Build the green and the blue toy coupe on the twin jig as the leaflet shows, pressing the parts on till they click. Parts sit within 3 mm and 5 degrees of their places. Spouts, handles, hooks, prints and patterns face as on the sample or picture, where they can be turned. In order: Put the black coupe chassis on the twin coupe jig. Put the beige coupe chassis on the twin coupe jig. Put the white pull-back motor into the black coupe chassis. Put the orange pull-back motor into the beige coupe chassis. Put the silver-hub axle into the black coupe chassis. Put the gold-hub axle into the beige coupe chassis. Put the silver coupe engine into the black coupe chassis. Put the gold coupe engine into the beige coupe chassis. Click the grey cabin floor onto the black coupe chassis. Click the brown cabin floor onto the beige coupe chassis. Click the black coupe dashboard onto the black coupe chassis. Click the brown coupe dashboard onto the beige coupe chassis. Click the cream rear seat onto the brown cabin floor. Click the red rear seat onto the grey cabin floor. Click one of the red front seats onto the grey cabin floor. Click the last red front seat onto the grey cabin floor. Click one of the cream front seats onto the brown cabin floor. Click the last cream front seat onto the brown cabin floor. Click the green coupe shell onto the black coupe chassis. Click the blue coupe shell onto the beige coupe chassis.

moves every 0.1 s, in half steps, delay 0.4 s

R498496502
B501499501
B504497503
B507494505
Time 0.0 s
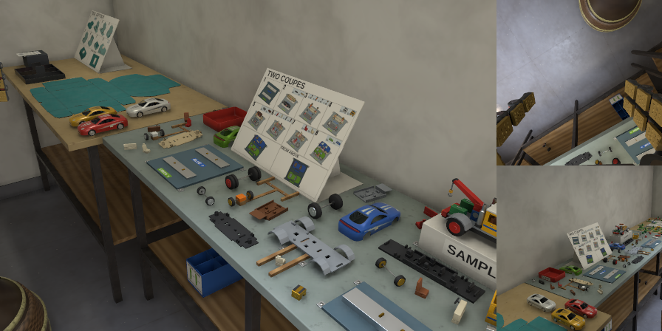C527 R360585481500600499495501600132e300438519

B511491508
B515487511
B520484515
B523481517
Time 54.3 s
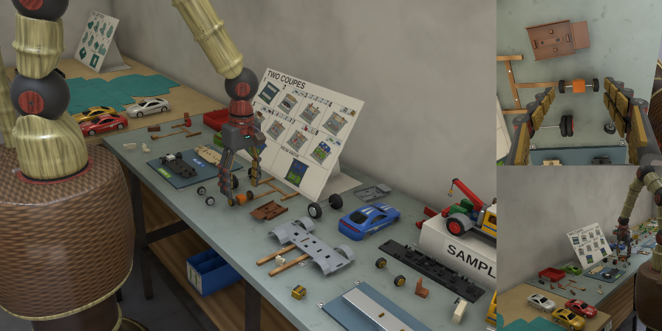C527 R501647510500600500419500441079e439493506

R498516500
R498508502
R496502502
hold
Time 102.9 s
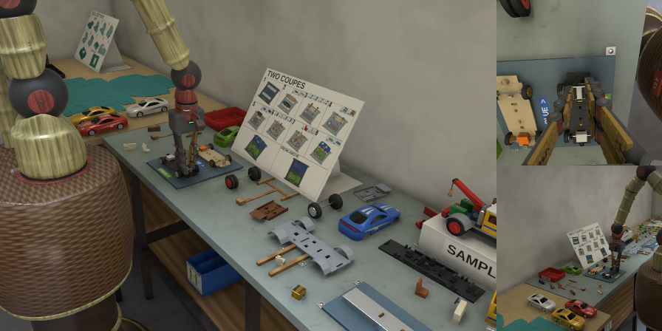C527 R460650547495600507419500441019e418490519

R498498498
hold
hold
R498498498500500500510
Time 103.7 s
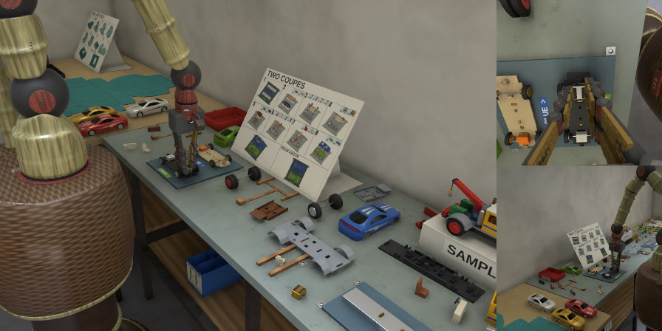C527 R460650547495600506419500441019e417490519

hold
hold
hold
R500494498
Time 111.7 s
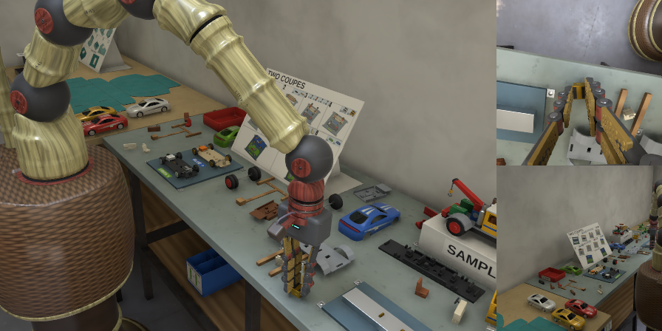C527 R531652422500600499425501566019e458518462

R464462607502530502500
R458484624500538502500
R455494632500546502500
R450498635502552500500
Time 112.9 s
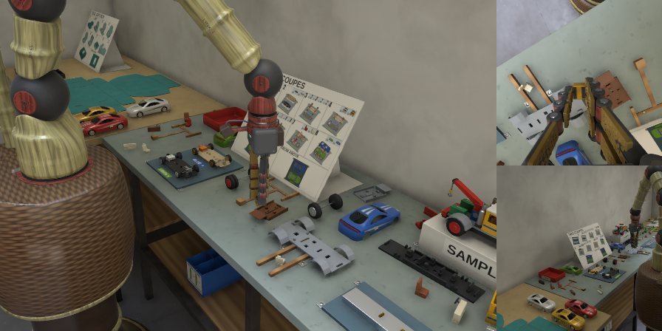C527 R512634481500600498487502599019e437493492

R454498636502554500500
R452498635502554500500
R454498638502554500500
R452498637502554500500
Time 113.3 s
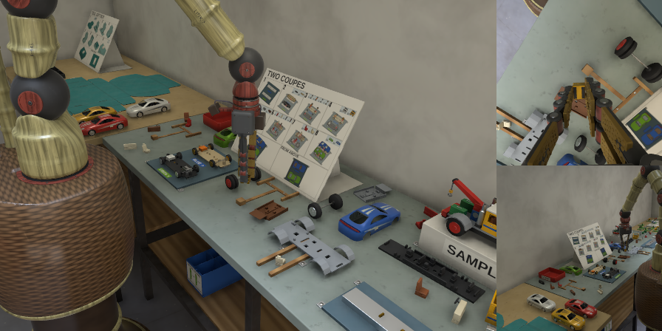C527 R503634508500600499525501597019e431489503

R454500634502550500500
R460510624504542500500
R463524611504532500500
R472540583504522500500
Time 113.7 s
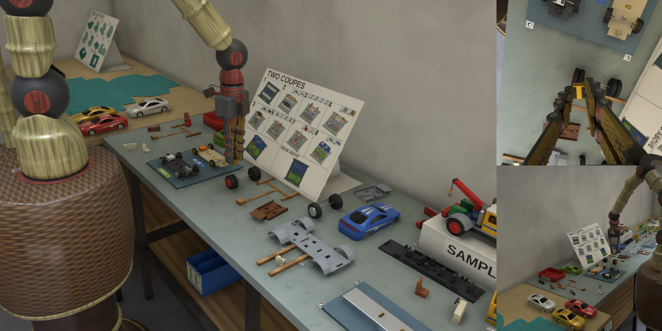C527 R494634535500600498559501581019e426488514

R483548556502514500500
R491540529
R497524510502504500500
R500508500
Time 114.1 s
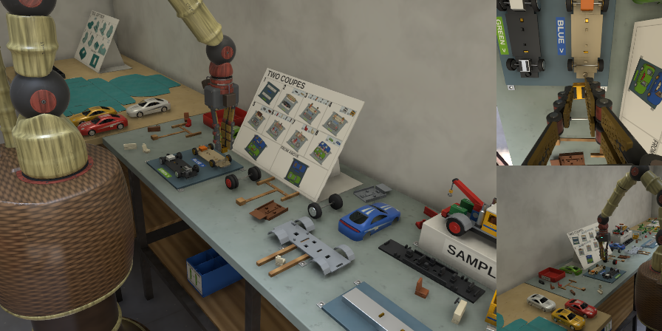C527 R486638560500600499579501562019e424489525

hold
hold
hold
hold
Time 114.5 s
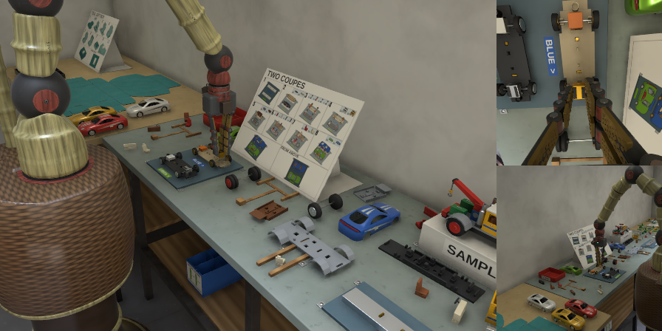C527 R484645565500600499582500558019e428493531

hold
hold
hold
hold
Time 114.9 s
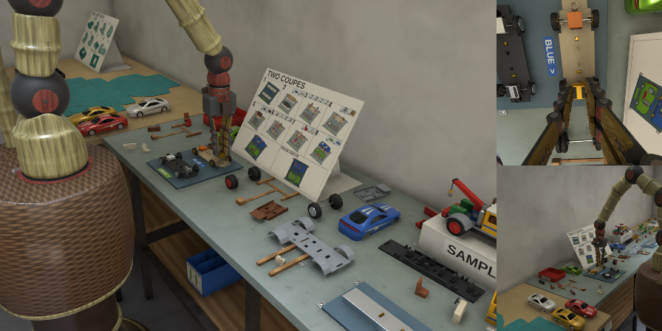C527 R484645565500600500582500558019e428494531

R500498496
hold
hold
R500496498
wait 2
R498500498
R498502498500498500500
R498506500500496498500
R500508500e513504510
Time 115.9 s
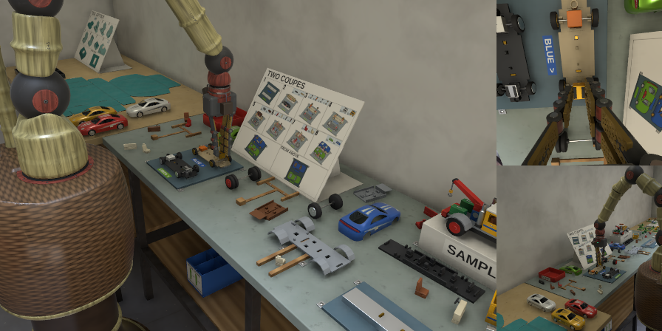C527 R485645565500600500582500558019e429494531

R498508500
R500508498
R498510498
R498508498
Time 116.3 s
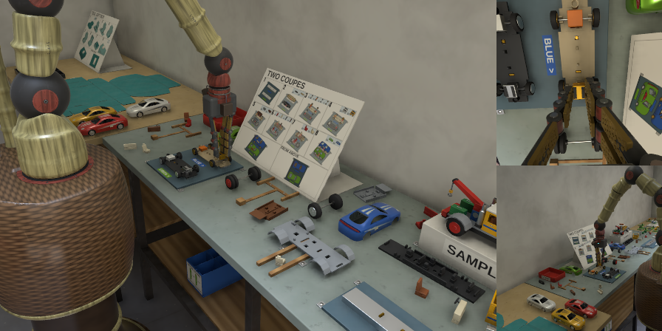C527 R485646565501600500581500559019e429494531

R498506498
hold
R500500498
hold
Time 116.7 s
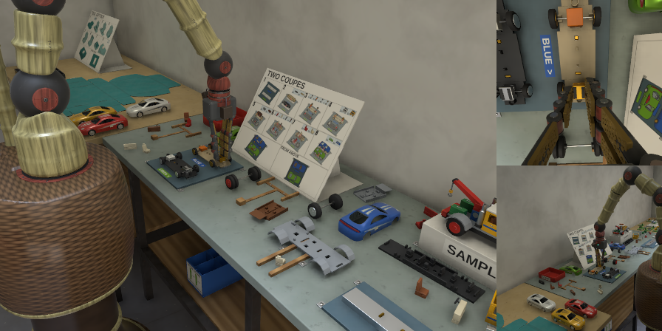C527 R485649565501600500581500559019e431495532

hold
R498504498
R498508496
R498512496
R498516496
R498518496500500500500
hold
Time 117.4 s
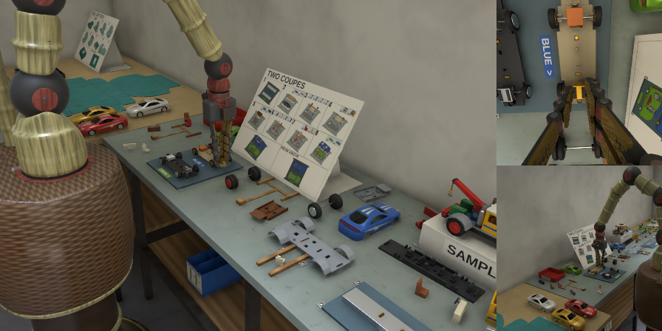C527 R484650565501600500581500559019e431496533

R498516496
R498510496
R498506496
R500500498
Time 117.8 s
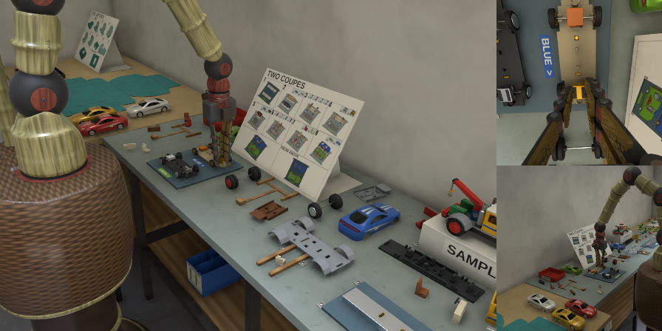C527 R484650565501600500580499559019e432496533

R500498498
R500496498
hold
hold
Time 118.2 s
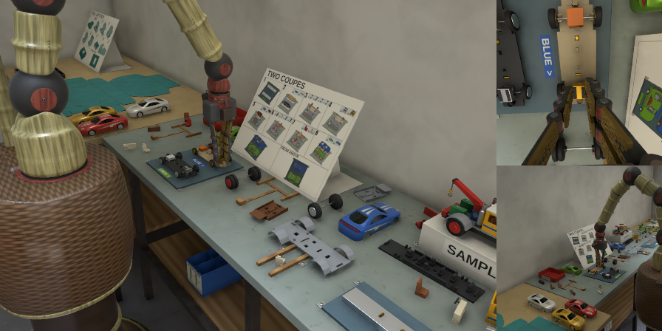C527 R484650565500600500581500559019e432496533

R500496498500500500510
R500496498500500500505
hold
hold
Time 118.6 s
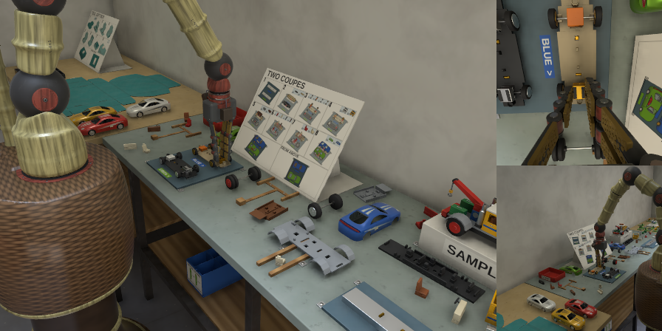C527 R484650565500600500581500559019e431496533

hold
hold
R498494498
R498486498
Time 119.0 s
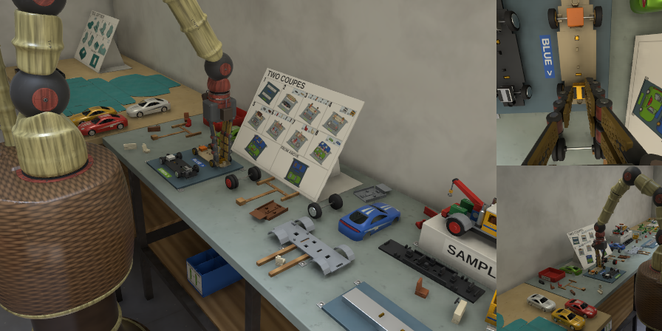C527 R484650565500600500580500559020e431496533

R500468496
R505446494
R517436488
R535442480
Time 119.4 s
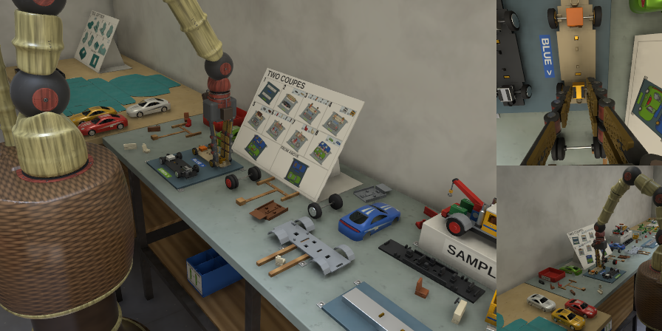C527 R485649565500600500581500559024e431495532

R557462462500500500500
R575482442
R586494421
R587498405
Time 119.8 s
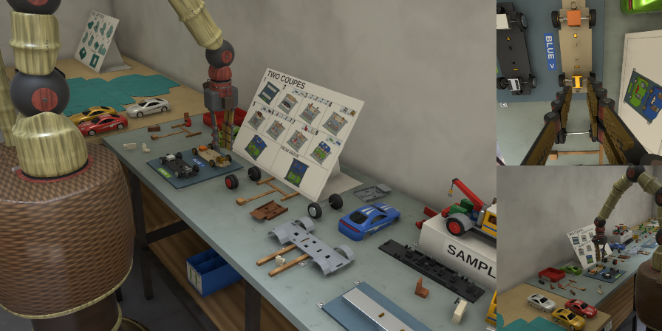C527 R487640564501600500581499559024e427491529

R586496397
R583496393
R581496393500496498500
R579498390500492498500
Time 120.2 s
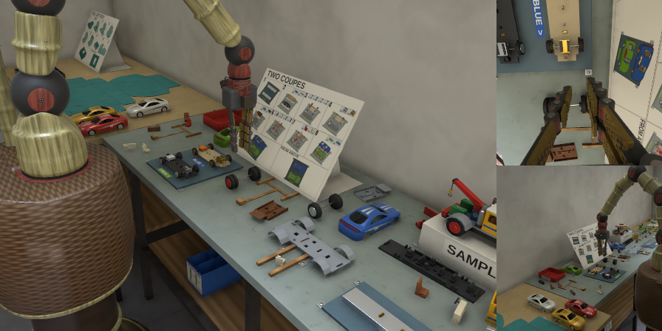C527 R502636552500600500581500559024e432491524

R581498393498482498500
R586496397498468498500
R592498404498454496500
R599498413498442496500
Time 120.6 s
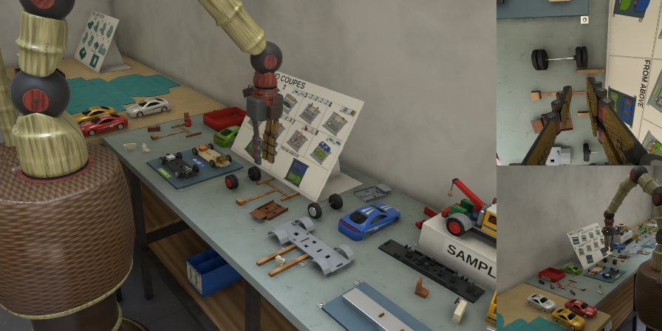C527 R518636531500600501580499560024e441495515

R607496428498436496500
R619496449500432496500
R625496478500430496500
R628498509500430496500
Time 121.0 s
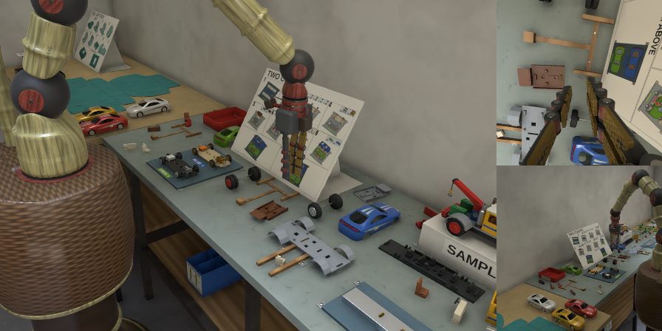C527 R536636510500600501563499578024e452501506

R625496536500430496500
R616496560500430496500
R603498570500434496500
R586502572500442496500
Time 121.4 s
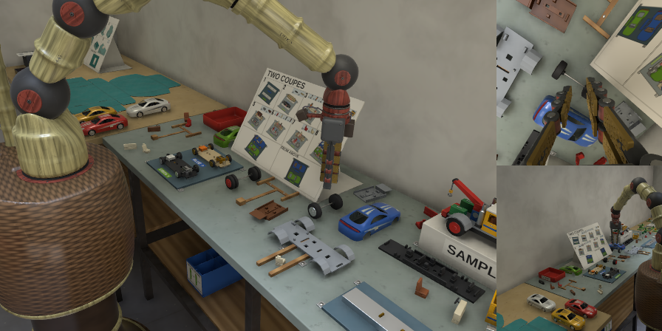C527 R560636501500600502521498598024e466513501

R565512562502454496500
R543526547502468496500
R523532529500482496500
R506526515500492496500
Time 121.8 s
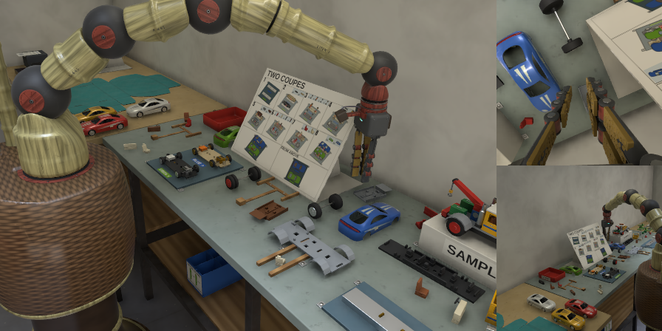C527 R583637512500600503475497597024e481532505

R499512506
hold
R498496502500500500500
hold
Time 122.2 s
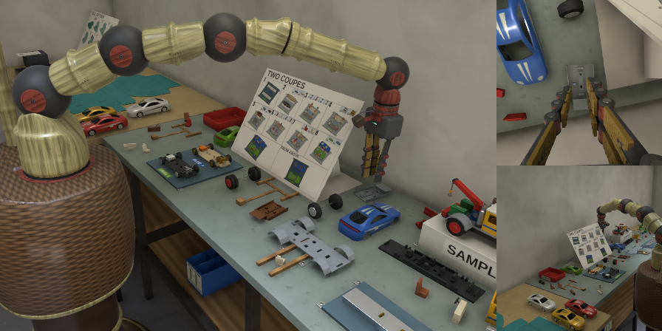C527 R592642519500600503456497590024e489549510

hold
R494500499500500500539
R492502499
R492508501
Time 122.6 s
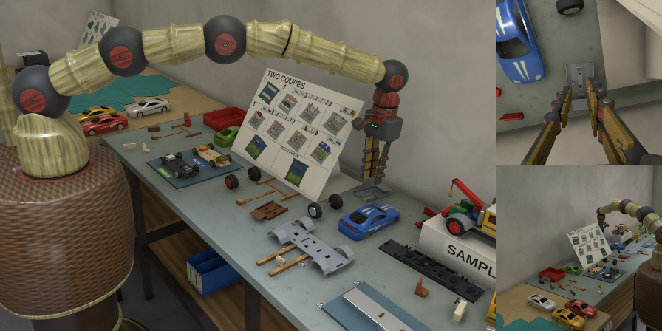C527 R592643520500600503455497589024e489550510

R494510501
R496514502500498498500
R496516502
R494518501
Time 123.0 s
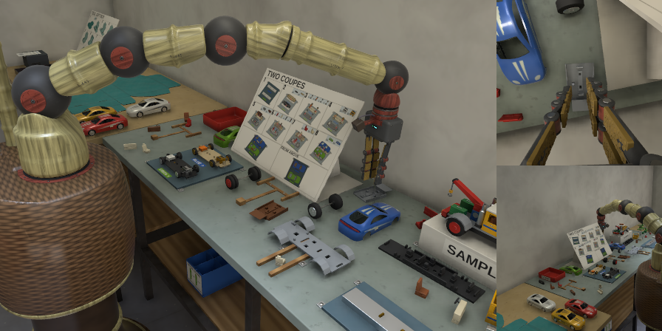C527 R592644520500600503455497589024e489551510

R494516503
R494516501
R496516502
R496518500
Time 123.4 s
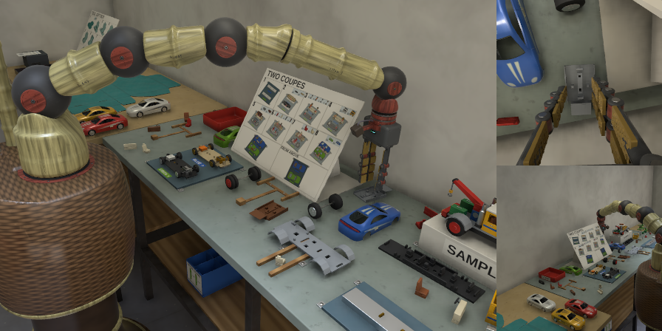C527 R592648520501600504454497589045e489551510

R496518502
R496514502
R496508502
hold
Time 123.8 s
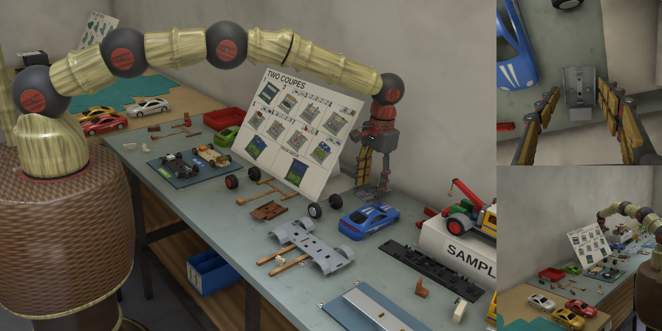C527 R592652521501600504454497589063e490553510

hold
R496496500
hold
hold
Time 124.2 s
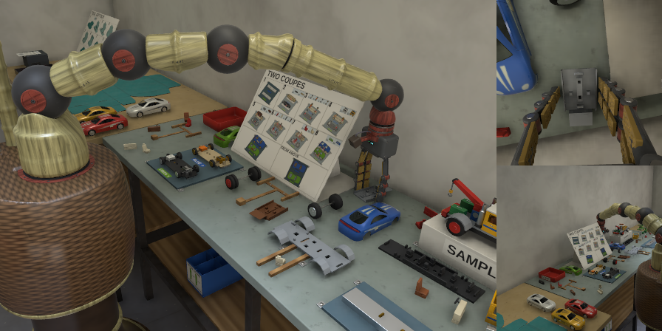C527 R592656521501600504454497589063e490556510

hold
hold
R494494503
R492494503
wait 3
R496496500498500500472
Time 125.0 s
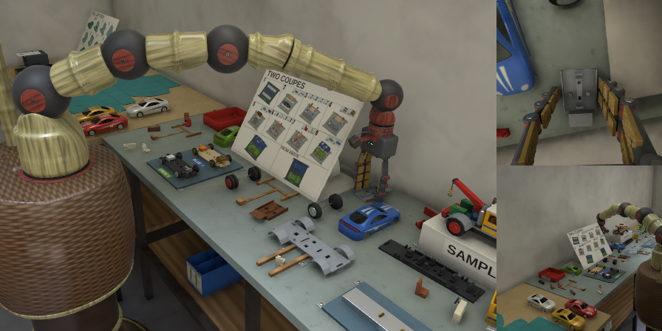C527 R592656521501600504454497589063e490555510

hold
hold
hold
hold
hold
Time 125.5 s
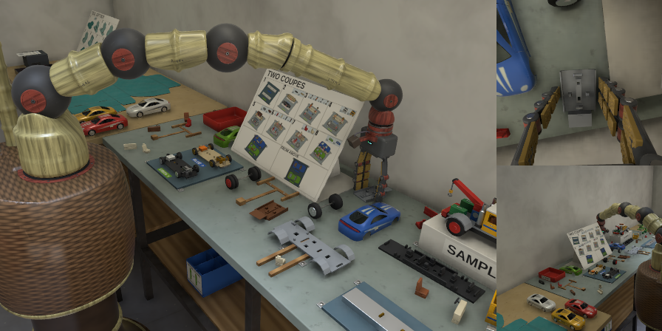C527 R591656521501600503454498589063e490555511

hold
hold
hold
hold
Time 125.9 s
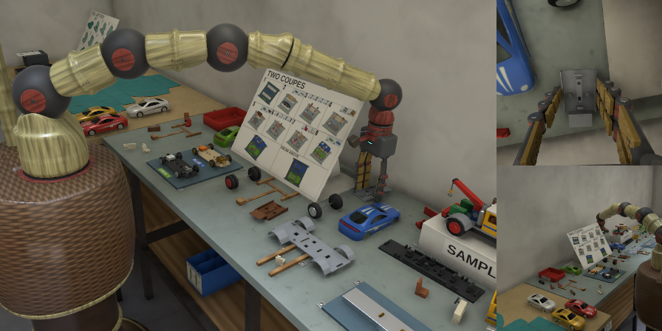C527 R591656521501600503454498589054e490555511

hold
hold
R496488500
R496478500
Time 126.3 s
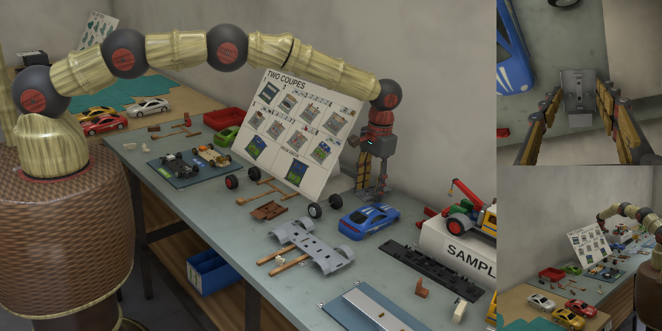C527 R591656521501600503454498589054e490555511

R496452500
R491430495
R482414480
R468416462
R449436440
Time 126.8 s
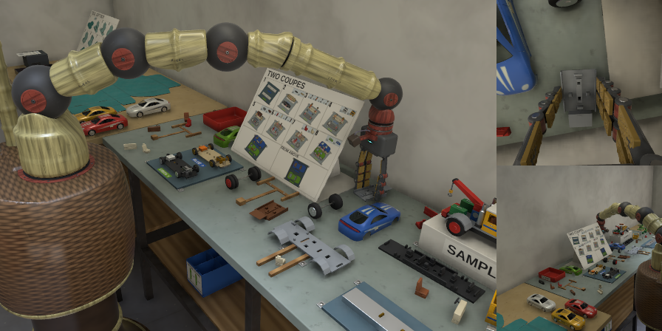C527 R592654521501600503454498589053e490554511

R432460424
R413482414
R399492416
R383496430
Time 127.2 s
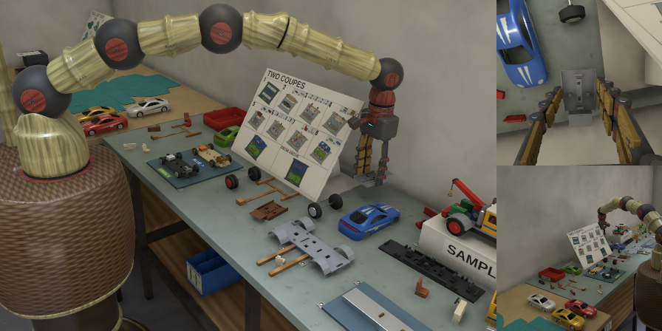C527 R589640517501600503454498589053e486542509

R373496449
R366494477
R363494502500498502500
R366496527500492502500
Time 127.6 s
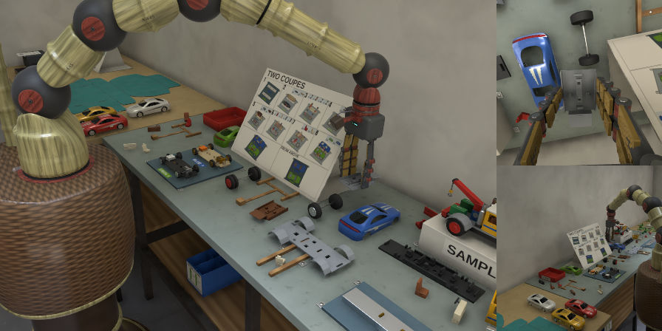C527 R573636501502600503454498589053e475523501

R370498545500484502500
R376498564500470502500
R381496575500456502500
R386496581500442502500
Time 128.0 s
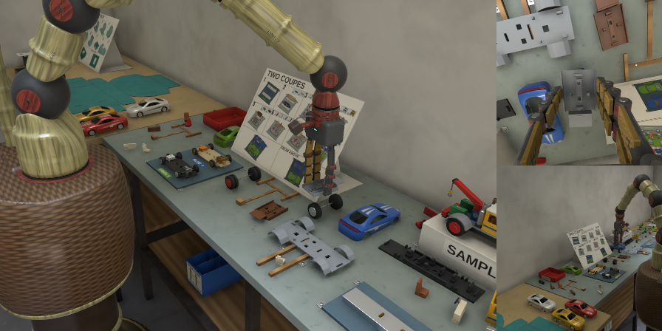C527 R547635495502600503454498589053e459506498

R389496586500434504500
R393496588500430502500
R395496591502428502500
R395496593502428502500
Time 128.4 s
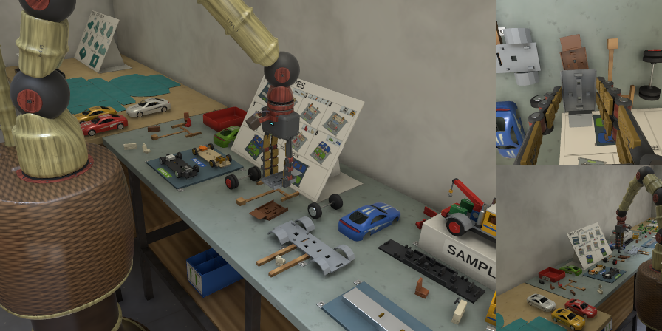C527 R523636507502600503438499579053e443495503

R395498593502428502500
R395498591502428502500
R393496588502428502500
R390496584502430502500
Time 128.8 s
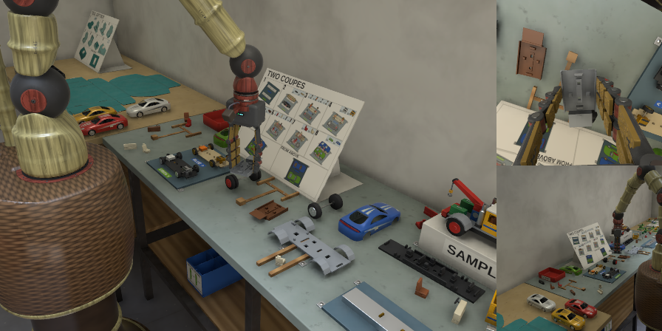C527 R501635524500600502409499542053e430489510

R388498578502432502500
R394508564502436502500
R405518552502444502500
R428534534502460502500
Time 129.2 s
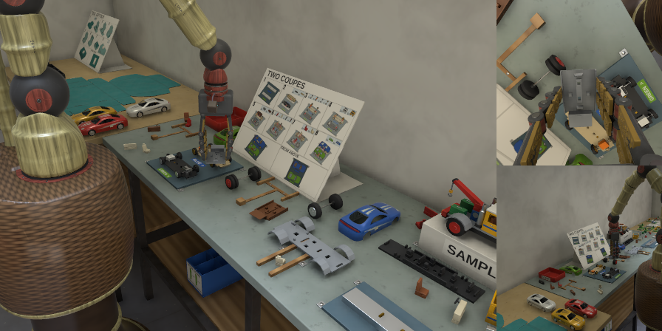C527 R480636542498600501400498494053e419486516

R449542520502474502500
R475538509502486502500
R490524503
R498508500502498500500
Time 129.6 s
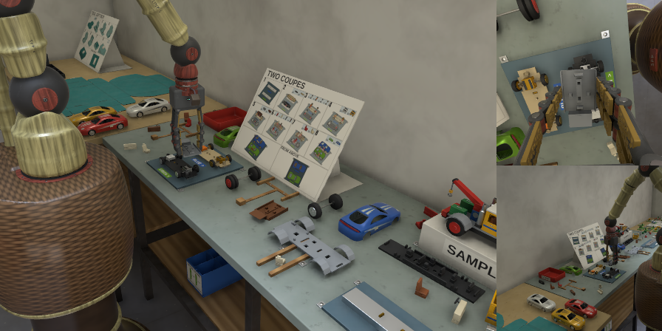C527 R459638555498600499412498453053e409484520

hold
hold
hold
hold
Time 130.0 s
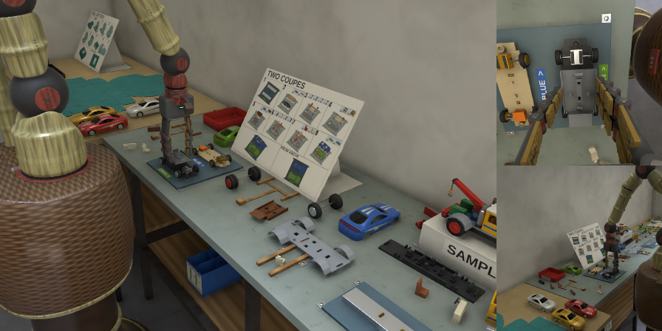C527 R452645558497600499419497442053e411487525

hold
hold
hold
hold
